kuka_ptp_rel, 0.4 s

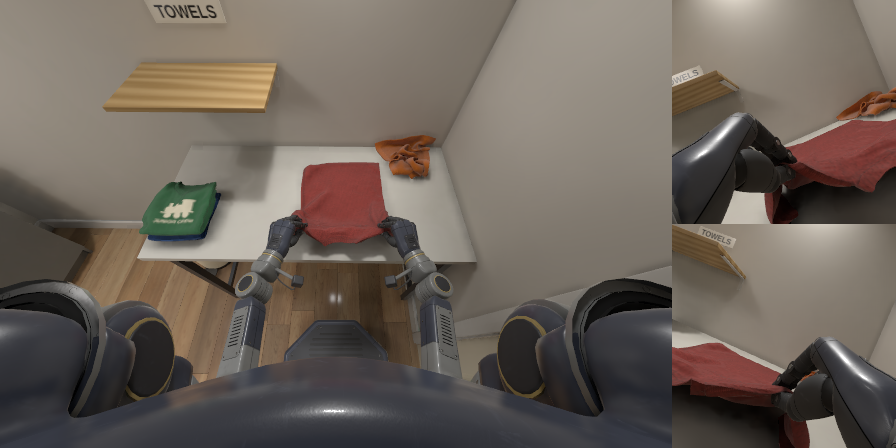R joints 18 -23 -4 96 104 -34 -98, 443 -146 81, 65 38 -66, 70 4 71, 0, tips 15 38 125, 21 50 125, 7 48 126, -13 47 122, -28 49 109. L joints 17 -24 -11 97 108 -27 -104, 444 104 82, 65 -38 -66, -70 4 -71, 0, tips 14 -41 125, 22 -51 126, 5 -51 126, -13 -47 121, -28 -49 109. Torso joints 630. Base. Head 0 60. Camera 97 0 695, 50 0 -87, 0 -100 0

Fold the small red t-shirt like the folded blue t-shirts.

R: PTP_REL {A1 0.23, A2 -0.23, A3 0.02, A4 -0.22, A5 0.47, A6 -0.35, A7 -0.67}
L: PTP_REL {A1 0.30, A2 -0.38, A3 -0.18, A4 -0.03, A5 0.48, A6 -0.23, A7 -0.74}
